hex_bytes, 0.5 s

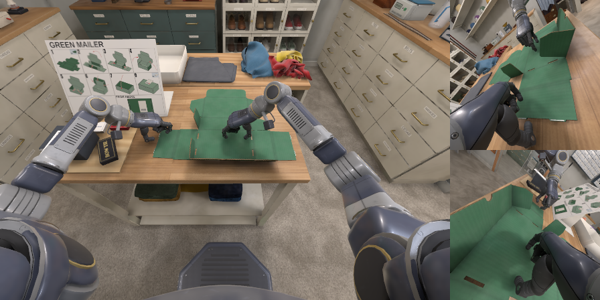R 46 530 448, -2 100 1, -100 -3 6, 42, tips 14 10 118, 15 88 121, 6 44 74, -10 40 66, -21 39 59. L -263 532 453, 12 99 7, -88 14 -46, 30, tips 16 -16 107, 16 -78 108, 7 -44 74, -10 -40 66, -21 -40 60. Base. Head 0 54. Camera 542, 0 81 59, 100 0 0

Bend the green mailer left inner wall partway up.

8008008008008008008478008008007F280480880080080080080080080080080082976B81880D80B826B08800800800800800800800800800800800800800800800800802803800800
